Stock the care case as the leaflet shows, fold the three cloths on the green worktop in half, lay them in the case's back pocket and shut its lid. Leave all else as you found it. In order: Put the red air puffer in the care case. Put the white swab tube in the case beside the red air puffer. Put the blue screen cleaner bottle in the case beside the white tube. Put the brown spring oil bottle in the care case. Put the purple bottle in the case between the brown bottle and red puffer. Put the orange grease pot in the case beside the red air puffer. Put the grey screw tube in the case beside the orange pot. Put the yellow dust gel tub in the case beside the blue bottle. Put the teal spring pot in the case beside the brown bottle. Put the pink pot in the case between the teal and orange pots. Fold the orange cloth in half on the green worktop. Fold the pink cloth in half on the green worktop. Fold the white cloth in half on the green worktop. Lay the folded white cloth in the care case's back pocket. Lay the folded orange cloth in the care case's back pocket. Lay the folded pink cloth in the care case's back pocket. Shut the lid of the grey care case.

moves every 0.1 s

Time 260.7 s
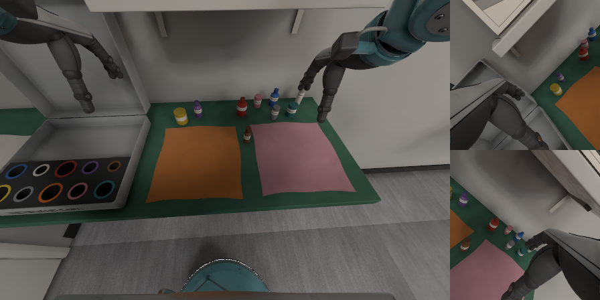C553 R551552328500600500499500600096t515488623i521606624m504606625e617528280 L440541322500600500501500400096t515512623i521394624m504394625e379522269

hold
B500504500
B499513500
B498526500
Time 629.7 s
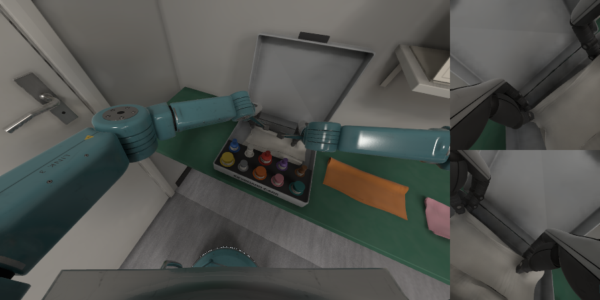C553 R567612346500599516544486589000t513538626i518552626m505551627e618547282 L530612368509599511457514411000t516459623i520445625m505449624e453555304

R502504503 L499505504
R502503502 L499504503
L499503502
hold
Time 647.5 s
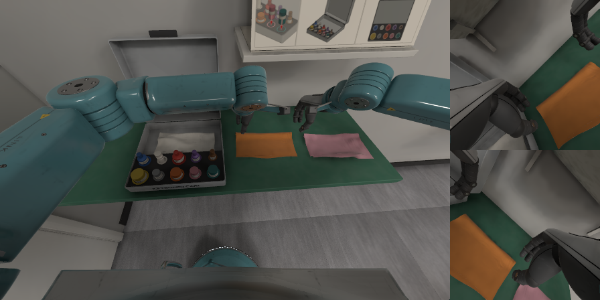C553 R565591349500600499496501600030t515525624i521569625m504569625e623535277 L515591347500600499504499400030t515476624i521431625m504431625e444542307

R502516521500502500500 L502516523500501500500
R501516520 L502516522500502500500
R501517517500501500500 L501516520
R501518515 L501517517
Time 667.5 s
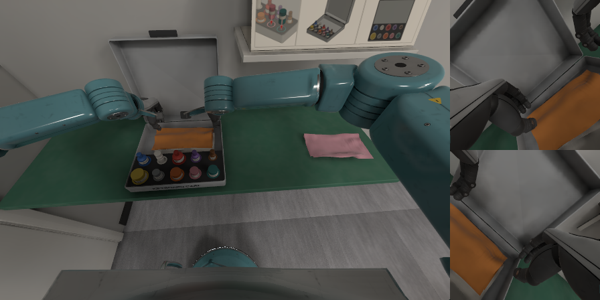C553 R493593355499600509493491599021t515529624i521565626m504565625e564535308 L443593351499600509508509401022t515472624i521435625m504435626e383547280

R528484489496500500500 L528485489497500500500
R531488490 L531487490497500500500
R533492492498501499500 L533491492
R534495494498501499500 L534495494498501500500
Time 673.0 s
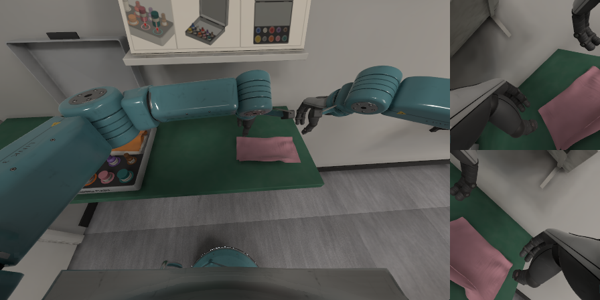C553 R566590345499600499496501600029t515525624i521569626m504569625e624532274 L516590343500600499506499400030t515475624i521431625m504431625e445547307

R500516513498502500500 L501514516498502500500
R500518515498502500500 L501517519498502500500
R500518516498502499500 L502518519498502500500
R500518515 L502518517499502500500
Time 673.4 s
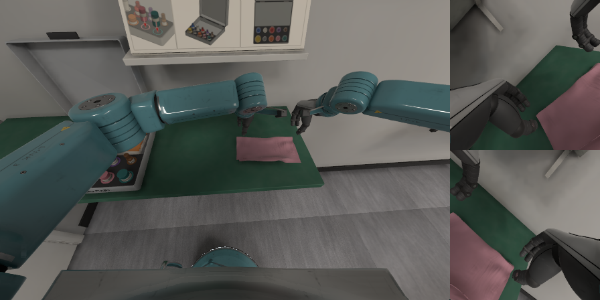C553 R566598352500600496498504600029t515525624i521569626m504569625e621535280 L517597350500600496503496400030t515475624i521431625m504430625e447550306

R500518513499501500500 L501518515499502500500
R500518511499501500500 L501518513
R500518509 L501517510500501499500
R500517506 L500517508
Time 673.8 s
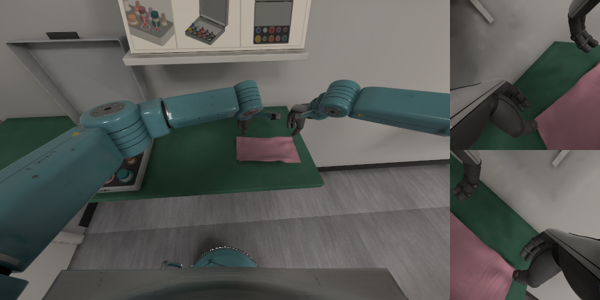C553 R566606356500600494499506600029t515525624i521569626m504569625e617538284 L517605355500600495501495400030t515475624i521431625m504430625e449553305

R500515504 L500516506500500500500
R500514503 L500515503
R500513502 L500513501e501503499
R500511501 L500512501
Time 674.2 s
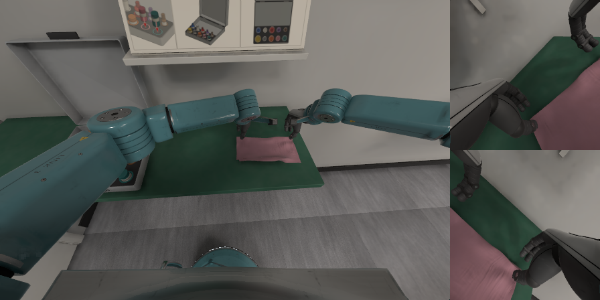C553 R566612357500600495499505600029t515525624i521569626m504569625e616541285 L517611357500600495501495400030t515475624i521431625m504430625e450556304

R500510500 L500510501
R500509500 L500509500
R500507500 L500508500
R500505500 L500506500
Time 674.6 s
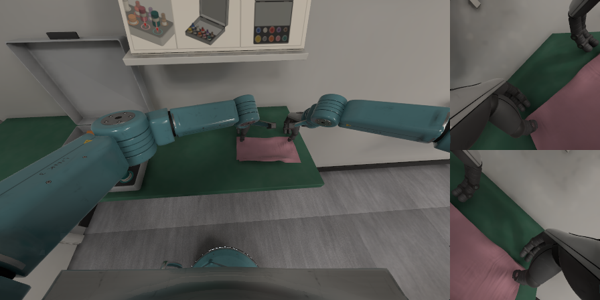C553 R566615357500600495499505600029t515525624i521569626m504569625e615542285 L517615357500600495501495400030t515475624i521431625m504430625e451557304

R500504500 L500504500
L500502500
R500501500 L500501500
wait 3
R500501500 L500501500
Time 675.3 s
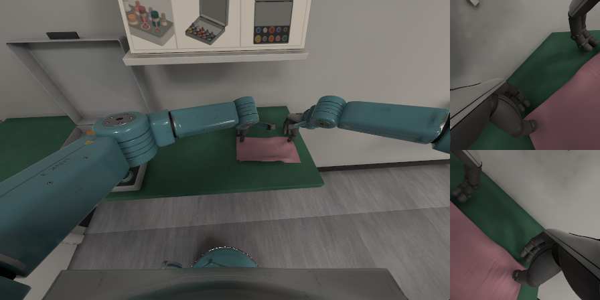C553 R566616357500600495499505600029t515525624i521569626m504569625e615543285 L517616357500600495501495400030t515475624i521431625m504430625e451558303

hold
R500501500
R500501500 L500501500
R500502500
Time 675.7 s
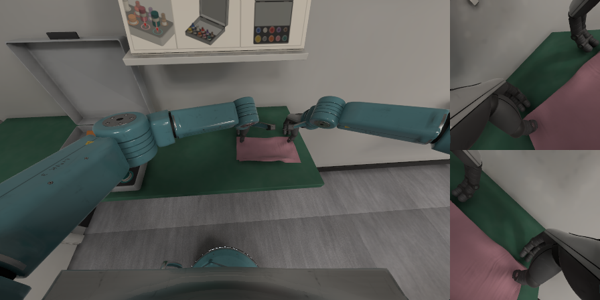C553 R566617357500600495499505600029t515525624i521569626m504569625e615543285 L517616357500600495501495400030t515475624i521431625m504430625e451558303

R500502500
R500502500 L500501500
hold
R500501499
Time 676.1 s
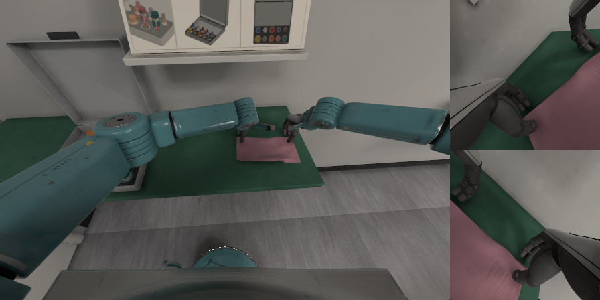C553 R566617357500600495499505600029t515525624i521569625m504569625e615544286 L517617357500600495501495400030t515475624i521431625m504430625e451558303

hold
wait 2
R500501499t500505500i500494500m500495500 L500500498t500496500i500505500m500505500
R500501497 L500500497
R500501496i500493500m500495500 L500500497t500496500i500505500m500505500
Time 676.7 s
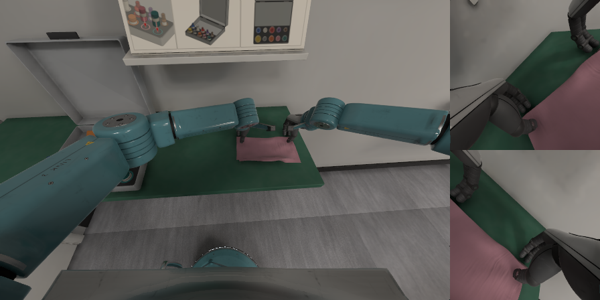C553 R566617357500600495499505600023t515528624i521567626m504566625e615544285 L517617356500600495501495400024t515473624i521434625m504434625e451559303

R501501496t500504500i500494500m500495500 L500500497t500497500i500505500m500505500
R501501496 L500500497t500497500m500504500
R500501496t500499500i500497499m500499500 L500500497t500497500
Rt501505499i500493498m500498499 L500500498t500497500
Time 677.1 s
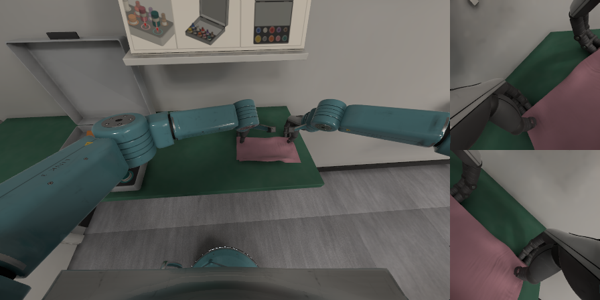C553 R566617355500600495499505600015t515531624i521562626m504561625e616544284 L517617355500600495501495400016t515469624i521439625m504439625e450559303

Rt501510497i499491497m500496498 Lt500497499i500504499m500502499
Rt501513496i499490497m500495498 Lt499500500i500501500m500501500
Rt501509497i499494498 Lt500498500i500502500m500501500
R500500500t500503499i500497499 Lt500494499i500504499m500502500
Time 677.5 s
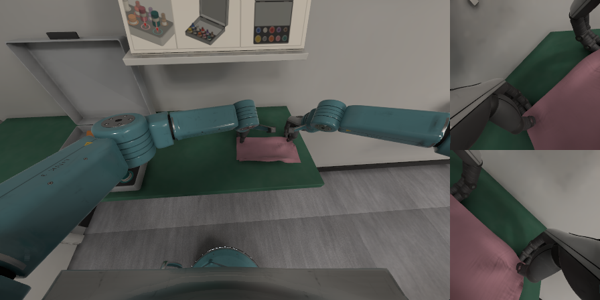C553 R566617355500600495499505600001t516540622i521555624m504557624e616544284 L517617355500600495501495400012t515467624i521441625m504440625e450559303

Rt500501500i500498499 Lt500500501i500499500m500499500
Rt500500501i500499500m500500501
Rt500499501m500501501 Li500496501
Rt500498501i500500501 Lt500501500
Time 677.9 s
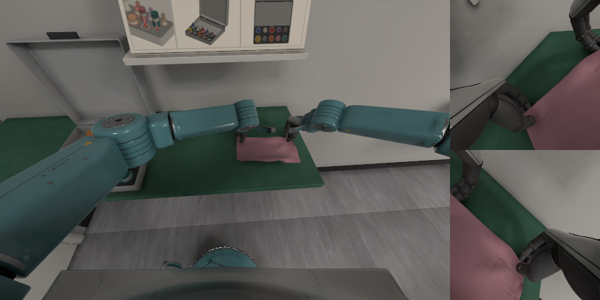C553 R566617355500600495499505600003t515539623i521555624m504558624e616544284 L517617355500600495501495400013t515467625i521440625m504439625e450559303

hold
Rt500498501
Rt500498501
Rt500502499i500498499m500498500 L500500499t500495500i500506500m500505500
Rt501510497i500493498m500496499 L500500498
Rt502516494i499489496m500493498 L500500497t500495500i500506500m500505500
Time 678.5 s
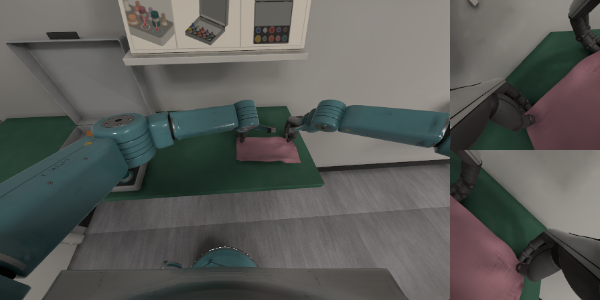C553 R566617355500600495499505600001t515539623i521554624m504556624e616544284 L517617354500600495501495400006t515464624i521443626m504443625e450559303

R500500499t502516494i499489496 L500500497t500495500i500506500m500505500
Rt502516494i499489495m500495498 L500501498t500495500i500506499m500505500
Ri500488495 Lt500495500i500508498m500505500
Lt500493500m500506500
